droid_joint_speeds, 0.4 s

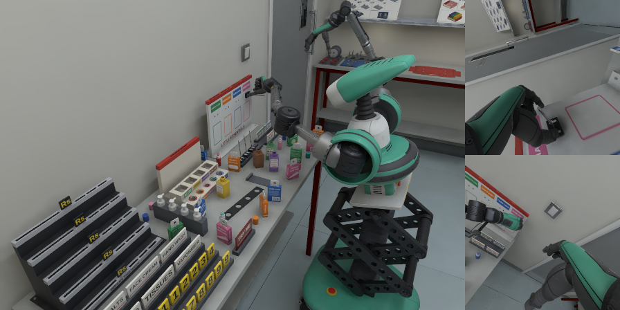R joints 163 67 -90 83 96 -110 17, 435 -398 1241, 1 0 -100, 100 0 1, 96, tips 15 -12 123, 21 106 124, 4 106 125, -13 107 122, -28 104 102. L joints 116 -11 -91 49 58 -31 -29, 716 -239 1034, 91 0 -41, -2 100 -3, 34, tips 23 -11 125, 15 -77 125, 6 -43 74, -10 -40 66, -21 -39 59. Torso joints 136. Base. Camera -129 1293 1675, 47 -72 -51, -85 -52 -3

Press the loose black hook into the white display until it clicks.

[0.02, 0.02, 0.01, 0.03, 0.00, -0.02, 0.01, 0.00, 0.000, 0.000, 0.000, 0.000, 0.000, 0.000, 0.000, 0.000, 0.000, 0.000, 0.000, 0.000, 0.000, 0.000, 0.000, 0.07, 0.08, -0.04, 0.31, -0.33, -0.16, 0.49, 0.84, -0.011, -0.012, -0.005, 0.000, 0.000, 0.000, 0.000, 0.000, 0.000, 0.000, 0.000, 0.000, 0.000, 0.000, 0.000, 0.000, 0.002, 0.000, 0.003]
